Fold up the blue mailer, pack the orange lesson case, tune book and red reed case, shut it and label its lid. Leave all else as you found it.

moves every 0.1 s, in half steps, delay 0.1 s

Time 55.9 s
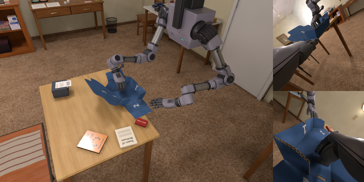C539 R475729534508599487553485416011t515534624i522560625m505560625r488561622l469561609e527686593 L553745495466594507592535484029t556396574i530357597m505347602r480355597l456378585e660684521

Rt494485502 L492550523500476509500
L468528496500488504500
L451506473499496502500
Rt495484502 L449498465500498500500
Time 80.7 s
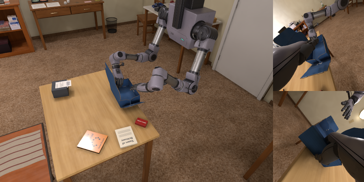C539 R466729543482596477554489416003t515542622i522561625m505560624r488559621l469559609e531692604 L519696476498600506562506421029t555396574i530357597m505346602r480355597l456378585e593686489

Rt505528486i499482493m500492497r500494498 L522478478496502503500
Rl500498499 Lt499500500
Rr500495498l500497499 Lt500500501
hold
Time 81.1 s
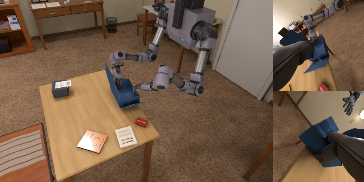C539 R466729543482596477554489416003t515542623i522561625m505560624r488558621l470558609e531692604 L521693473496600504561506421029t556396574i530357597m505346602r480355597l456378585e597685484

Rr500495498l499499500 Lt502500500
L500500500t500500499
R497502498500492500500
R494502494500484500500 Lt501500500
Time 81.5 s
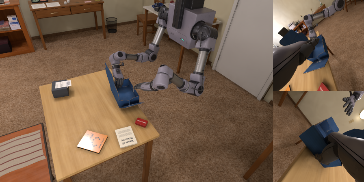C539 R465729543483596476556490418003t515542623i522561625m505560624r488558621l470557609e530691604 L521693473497600504561506421030t557397574i530357597m505346602r480355597l456378585e597684484

R492504493500480500500 Lt498499500
R493504492500480500500
R494502494500486500500 Lt499500500
hold
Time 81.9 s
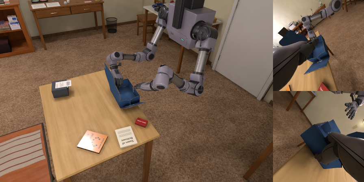C539 R464729542486596474566490425003t516542623i522562625m505559624r488557620l470557609e525689602 L521693473496600504561506421029t555396574i530357597m505346602r480355597l456378585e597685484

Lt500500501
hold
Rt503526486i499480492r500497499l500499500
Lt509506503i500504505m500502502
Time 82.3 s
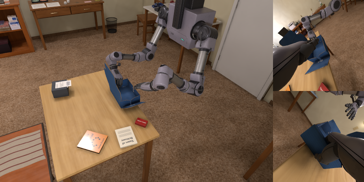C539 R464729542486596474566490426003t516542623i522562625m505559624r488557620l470557609e525689602 L521693473497600504561506421029t555396575i530357597m505346602r480355597l456378585e597685484

Lt522530518i498514514m500509509r501505505l500501501
Lt516559536i497522519m500521516r502514513l501503504
Lt483583545i497529520m500532518r503524519l502510511
Lt446585532m500535514r503526517l504518516
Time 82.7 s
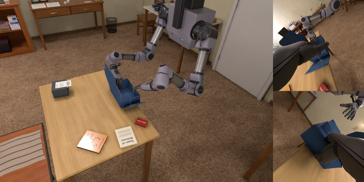C539 R464729542486596474566490426003t516542622i522562625m505559624r488557621l470556609e525689602 L521693473496600504561506421063t572452611i528379617m505369618r481370611l457382590e597685484

Lt449557514i499511506r502521510l503513511
Lt465528500i499507503m500512502r501514505
Lt486512497m500505500l501503502
L496502503t493501499i500504501m500503500r500505501l501504503
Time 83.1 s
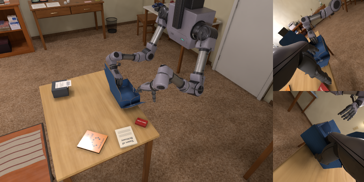C539 R464729542486596474566490426003t516542622i522562625m505559624r488557621l470556609e525689602 L521693473497600504561506421096t520508625i526392624m505392625r484391621l460395601e597685484

L463512516509506505500t497495500i499505501m500506500r501506500l501506504
L426526534518510512500t498490500i499508501m500508500r501509500l502507504
L406534546523512515500t499490500i499509501m500510500r501510500l502508504
Rt502526487l500499500 L409534543523512515500t500490500i499510500m500510500r501510500l502508504
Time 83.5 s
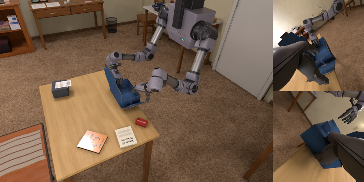C539 R464729542486596474566490426003t516542622i522562625m505559624r488557621l470556609e525689602 L508698480490598516555519419083t515500624i525403626m505402625r485402622l462404606e585685491

L437526515522506517500t500490500i499510500m500511500r501510500l502509503
L477514476521498516500t500489500i499510500m500511500r501510500l502509502
Rt502524488i499482493 L518508435521490516500t500489500i499510500m500511500r501511500l502509501
L542506409521484516500t500489500i499511500m500511500r501511500l502509500
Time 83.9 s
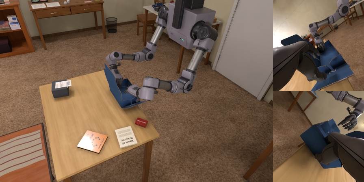C539 R464729542486596474566490426003t515542623i522562625m505559624r488557621l470556609e525689602 L500702477479592532551539423056t515487624i524416626m505416625r486416622l464416609e584682487

Rt502526486i499481492 L554518399521482516500t500490500i499511500m500511500r501511500l502509500
L549538404521486516500t500491500i499511500m500511500r501510500l502509500
L534568427517494514500t500499500i500504500m500504500r501506500
L514588458512500511500t500494499i500504499m500502500r501506500l501506500
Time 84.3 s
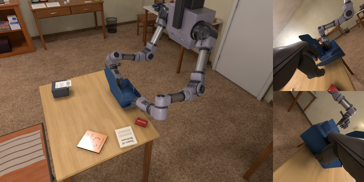C539 R464729542486596474566490426003t515542622i522561625m505559624r488557621l470556609e525689602 L509707459466584542553554435034t515477624i523428626m505428625r487427622l466426609e595677476

L491568504506506506500t500501500i500502500m500502500r500501500l500501500
L471526539502512501500t500497500i500504500m500505500r500503500l501503500
L467490546497514496500t500494499i500503500m500502500
L477466537494514494500t500501500i500501500r500501500l500501500
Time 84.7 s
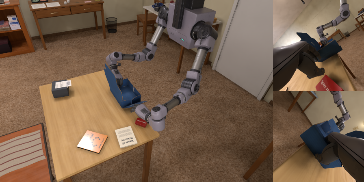C539 R464729542486596474566490426003t515542622i522562625m505559624r488557621l470556609e525689602 L506718461465580548547559435029t515475624i522431625m505431625r487431622l467430610e586674476

L480458535490512494500t500500501i500501500m500501500r500501500l500501500
L479462538488512493500t501493499i500505499m500503499
L475468545489512491500t501482495i499509497m500505498
L474472547489510491500t500501500i500499500m500500501
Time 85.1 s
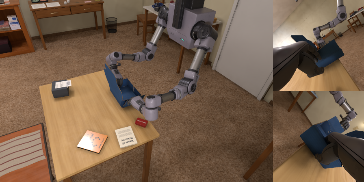C539 R464729542486596474566490426003t515542622i522561625m505559624r488557621l470556609e525689602 L501710469474586544543552426020t516470624i522435625m505434624r487433622l467431610e583677480

L474480550488508493500
L473486552486508492500m500496502
Rt503525487i499481493l500498500 L473494552484506491500
L472498553483502493500
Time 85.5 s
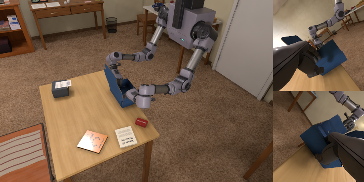C539 R464729542486596474566490426003t515542622i522561625m505559624r488557621l470556609e525689602 L495706481483592535541539418025t515473624i522433625m505432626r487433622l467432610e574679490

L475506553482500492500m500499500
Rr500497499l499500500 L476514551481500489500
L481524542477500492500
L488532534472498496500m500498500
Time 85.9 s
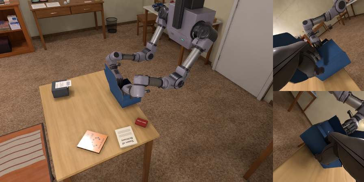C539 R464729542486596474566490426003t515542622i522561625m505559624r488557621l470556609e525689602 L490709491488597521544524413025t515474624i522433625m505433625r487433622l467432610e567682503

L495526520479498500500
Li500499501
Li500498501
Li500498501m500501500
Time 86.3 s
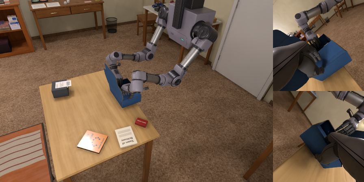C539 R464729542486596474566490426003t515542622i522561625m505559624r488557621l470556609e525689602 L489711493488599512544516412026t515474624i522434625m505432625r487433622l467432610e567684509

L502506501i500498501
L507514504492496507500
Rt502525488i499482493r500497499l500499499 L514526508482490515500i500497501
L517538510478490520500
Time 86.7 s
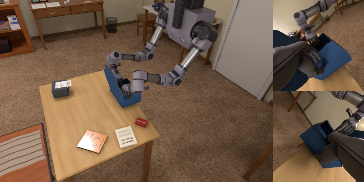C539 R464729542486596474566490426003t515542622i522561625m505559624r488557621l470556609e525689602 L490713494482598505547513413026t515474624i522433626m505433625r487433622l467432610e570687513

Rl500498499 L516544509477494521500
L510548506477498524500i500498500
L508548502477502524500
L509552500479506521500i500501499
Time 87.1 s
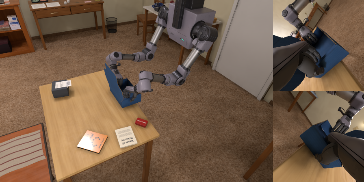C539 R464729542486596474566490426003t515542623i522561625m505559624r488557621l470556609e525689602 L491722495465593489547507412027t515474624i523430626m505433625r487433622l467432610e579693524

L509552500483510518500t500499500r500501500l500501500
L506536497493508508500t500496500r500504500l501505500
L502514492506504494500i500501500r500505500l501505500
L499502490511504488500t500496500i500500501r500505500l501505500
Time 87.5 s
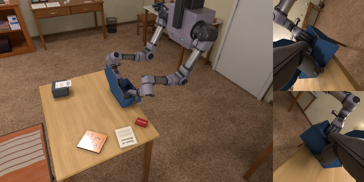C539 R464729542486596474566490426003t515542623i522561625m505559624r488557621l470556609e525689602 L492729495458590485543505410025t515472624i523430625m505432625r488435622l468435610e583694526

L500502491512504486500i500502500m500501500r500501500l500500499
L501502494513502484500t501485495i499511497m500506498r500502499l500499500
L501504494513502484500t503472489i499518495m500510497r500503499
L501504494509502489500t504468485i498520493m500511496r500506498
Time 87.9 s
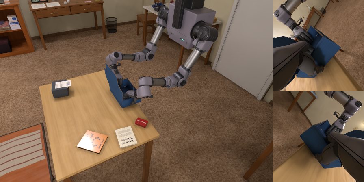C539 R464729542486596474566489426003t515542623i522561626m505559624r488557621l470556609e525689602 L491729493469595496541510409020t515467624i522431625m505433625r488436621l468436609e578692518

Lt504470486
Lt504471487i498519494m500511497l500502500
Li499515495r500504499
Lt504475488i499512496r500504499l501503500
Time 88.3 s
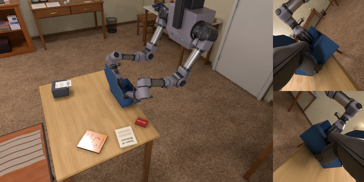C539 R464729542486596474566490426003t515542623i522561625m505559624r488557621l470555609e525689602 L492729492471596497541510409004t515459621i522440623m505441623r488441620l469437609e577691516

Lt504475488i499513496m500506498r500501500l501503500
Rt503525488r500497499l499498499 Lm500507498r500502500
Rr499497499l499498499 Lt505474487l500502500
Rr499497499l499499500 Lt505473487i499514495m500508497r500503499l500502500
R490504492r499497499l499500500 L484500496
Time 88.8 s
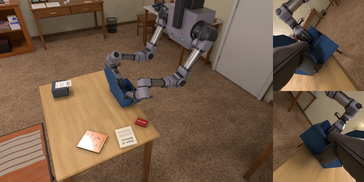C539 R464729542486596474566490426003t515542623i522561625m505559624r488557621l470555608e525689602 L492729493471596497541510409003t515459622i522441624m505441624r488441621l469440610e577691516

R473504483r499497499l499499500 L468500487r500503499
R461502476r499497499l499498500 L456498480m500508497l500503499
R459502475r499497499l499499500 L454500479
R463504477500502500500r499497499l499498499 L458500481
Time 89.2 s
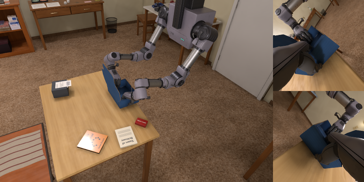C539 R459729539486596474566490426003t515542623i522561625m505559624r488557621l470555609e520685600 L487729490471596498541510409003t515460622i522441624m505441624r488441621l469441609e572688513

R463504477i499482493r499497499l499498499 L458500481502502501500
R461502476i499482493r499497499l499499500 L456500480m500509496r500503499l500501500
R457502474i499482493r499497499l498500500 L453498478
R460504473i499482493r499497499l499499500 L454500479
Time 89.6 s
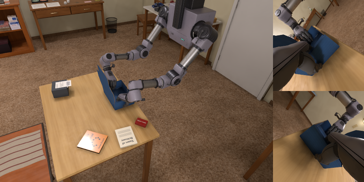C539 R450729535486596475566490425003t515542623i522561625m505559624r488557621l470555608e509676595 L477729485471596499540511409003t515460622i522441624m505442624r488442621l470442609e562679507

R462504474i499482493r499497499l499499500 L456500480499500502500
R474502481i499482493r499497499l499499500 L470500488
Ri499482493r499497499l499498500 L486500497t505473487i499513495m500509495r500503499l499502499
Ri499482493r499497499l499498499
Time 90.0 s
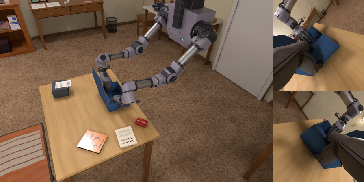C539 R443729531486596475566490425003t515542623i522561625m505559624r488557621l470555609e502668592 L470729481471596498539510409003t515460622i522441624m505442624r488442621l470442609e556673503

Rr499497499l499498499 Ll499501500
R502500501r499497499l499499499 Ll499500500
Rr499497499l498500500 Lr500504499l499501500
Rr499497499l498500500 Lt505474487m500510495l499501500
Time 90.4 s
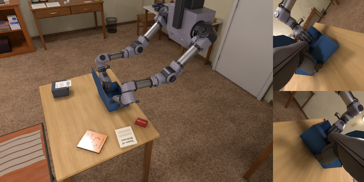C539 R443729531486596475565490425003t515541623i522561625m505559624r488557621l470556608e502668592 L470729481471596498539510409003t515460622i522441624m505442624r488442621l470441609e555673503

Rr499497499l498500500 L499500502l499501500
R500500500r499497499l498500500 Ll499502500
Rm500492496r499497499l499502501 Li499512495r500505498l499502500
Ll499502500
Ll499501500
Ll498501500
Rt501515494i500490497m500496498r500498499l500499500 Lt503485494i500507498m500506497r500503499l499501500
Rt500501500i500499500m500499500r500499500 Lt500499500i500501500m500501500r500501500
Rt500499500i500501500m500501500r500501500l500501500 Lt500501500i500499500m500499500r500499500l500499500
hold
Rt500500499i500501499m500501499r500502500l500502500 Lt500500499i500499500m500499500r500498500l500498500
Rt500500499i500501500m500501500l500502500
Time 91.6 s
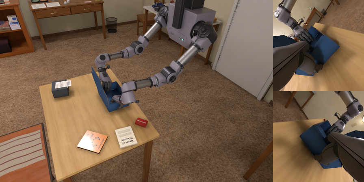C539 R443729531486596475566490425007t515539623i522563626m505560625r488558621l470558609e502668592 L470729481471596498539510409008t515463623i522439624m505440624r488441621l469441610e556673503

Rt500498500i500502500m500503500r500503500l499503500
Rm500502500r500502500
R500500500497504505500m500501500 L500500500497498505500
R504500497489508519500t500498500i500499500m500499500r500501500l500501500 L500496500490496517500t500498500
